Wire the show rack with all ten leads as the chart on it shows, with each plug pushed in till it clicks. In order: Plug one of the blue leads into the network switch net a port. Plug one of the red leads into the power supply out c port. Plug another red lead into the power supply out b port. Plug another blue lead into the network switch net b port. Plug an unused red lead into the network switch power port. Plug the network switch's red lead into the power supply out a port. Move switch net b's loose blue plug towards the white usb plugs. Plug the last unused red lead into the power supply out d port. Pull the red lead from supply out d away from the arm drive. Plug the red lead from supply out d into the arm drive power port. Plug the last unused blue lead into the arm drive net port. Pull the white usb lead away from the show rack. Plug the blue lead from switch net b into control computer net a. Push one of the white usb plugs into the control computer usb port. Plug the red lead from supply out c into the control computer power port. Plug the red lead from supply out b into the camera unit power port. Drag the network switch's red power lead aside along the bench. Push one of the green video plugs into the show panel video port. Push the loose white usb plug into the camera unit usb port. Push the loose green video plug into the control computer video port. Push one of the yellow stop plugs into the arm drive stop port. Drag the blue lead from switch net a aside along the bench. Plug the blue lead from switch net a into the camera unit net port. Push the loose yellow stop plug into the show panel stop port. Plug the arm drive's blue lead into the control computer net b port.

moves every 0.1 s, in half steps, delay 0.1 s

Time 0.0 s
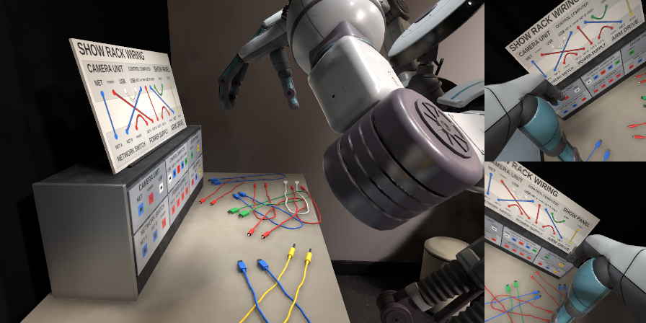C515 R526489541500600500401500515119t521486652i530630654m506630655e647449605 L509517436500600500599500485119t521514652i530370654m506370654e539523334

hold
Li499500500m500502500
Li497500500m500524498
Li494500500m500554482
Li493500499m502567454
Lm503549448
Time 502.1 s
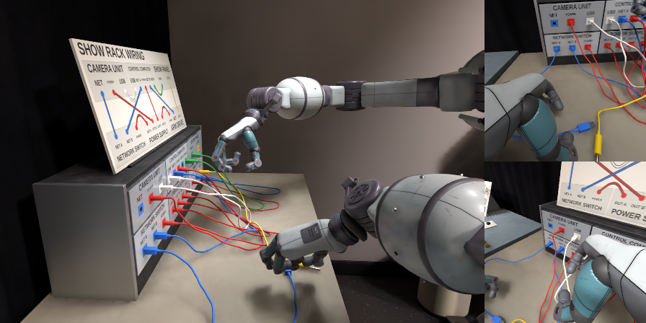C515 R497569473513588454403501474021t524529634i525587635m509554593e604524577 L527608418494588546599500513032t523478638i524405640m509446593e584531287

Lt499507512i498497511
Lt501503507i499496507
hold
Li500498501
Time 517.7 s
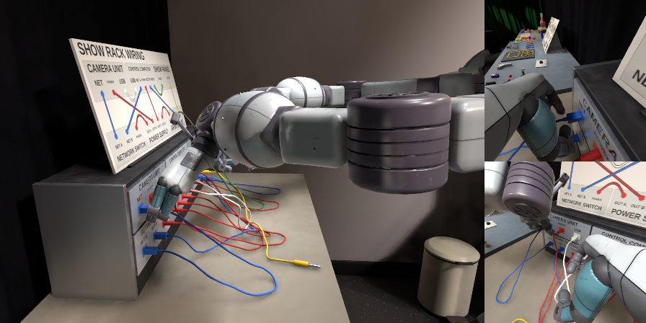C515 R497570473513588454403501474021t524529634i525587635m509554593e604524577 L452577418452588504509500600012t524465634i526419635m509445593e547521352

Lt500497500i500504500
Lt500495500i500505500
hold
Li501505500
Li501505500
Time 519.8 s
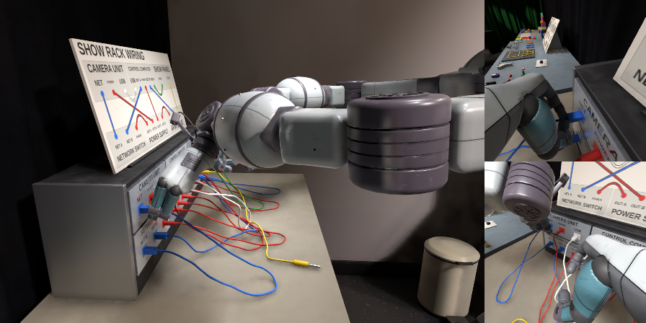C515 R497570473513588454403501474021t524529634i525587635m509554593e604524577 L452577418452588504508500600000t525454633i528434635m509445583e547521352

L493498502t504475485m500499498
L490498503m500499498
L488498503500502500500
L483498502i505524484
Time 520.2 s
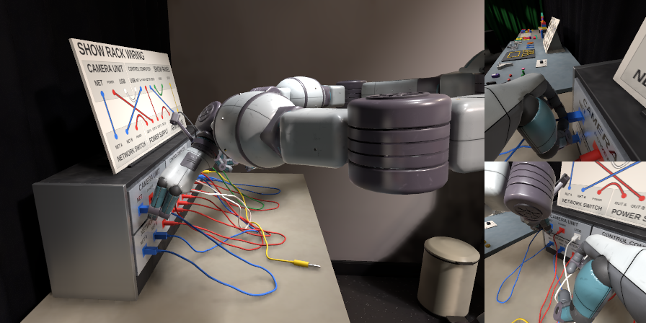C515 R497569473513588455403501474021t524529634i525587635m509554593e604524577 L452577418452588504508500600000t524453632i528434635m509444579e547521353

L480498502
L479498504e498488509
L496504502500500500500
L496502502
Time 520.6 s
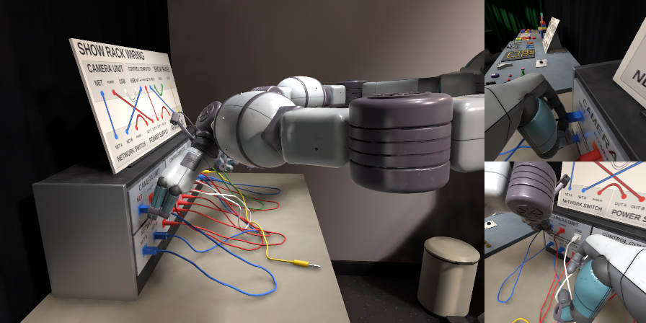C515 R497569473513588455403500474021t524529634i525587635m509554593e604524577 L452577418452587504508500600000t524453632i528434634m509444578e547521353

hold
hold
hold
L493500502
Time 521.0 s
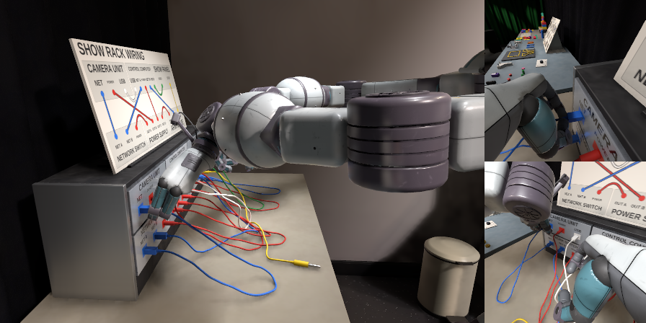C515 R497569473513588454403501474021t524529634i525587635m509554593e604524577 L452577418451587504508500600000t524452632i528434634m509444578e547521352

hold
L492496501500504497500
L489492501
L488490503500504497500
L483490505
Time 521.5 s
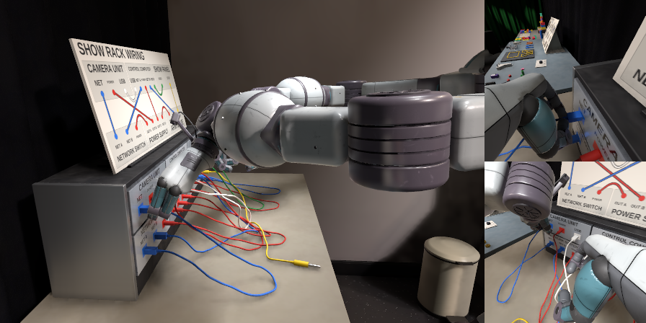C515 R497569473513588454403501474021t524529634i525587635m509554593e604524577 L452577418452588504509500600000t524452632i528434634m509444578e547521352

L481492505
L479494507
L477494507
L475496509
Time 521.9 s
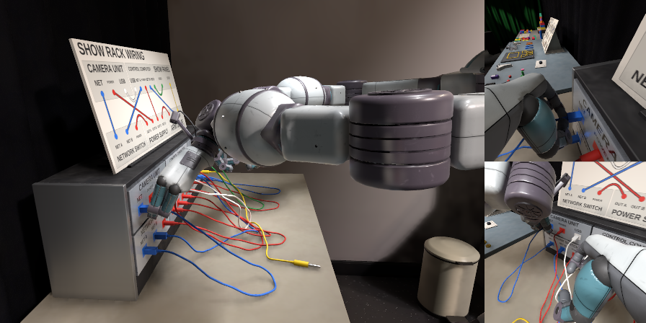C515 R497569473513588455403500474021t524529634i525587635m509554593e604524577 L452576418453588504509500600000t524452632i528434634m509444578e547521353

L473498509
L470500509
L470502509
L469504506
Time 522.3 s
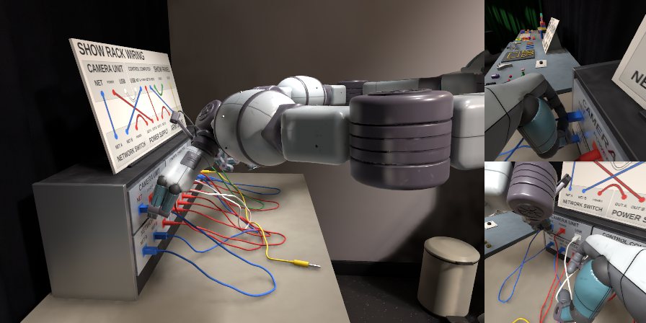C515 R498569473513588455403500474021t524529634i525587635m509554593e604524576 L452576418452588504509501600000t524452632i528434634m509444578e547521353

hold
L469504504
L468502502
L468502502
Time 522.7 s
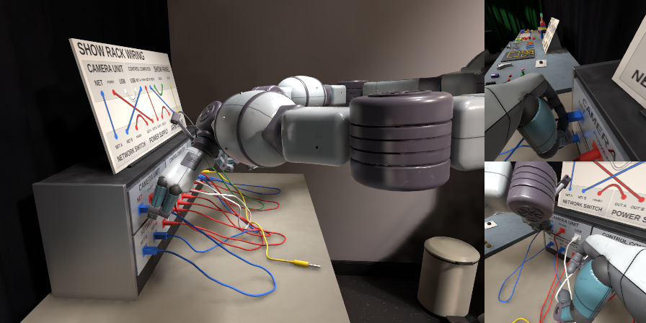C515 R498569473512588455403500474021t524529634i525587635m509554593e604524577 L452577418452587504509501600000t524452632i528434634m509444578e547521353

L467500500
L467498500
L466496501
L468494502
L466492504
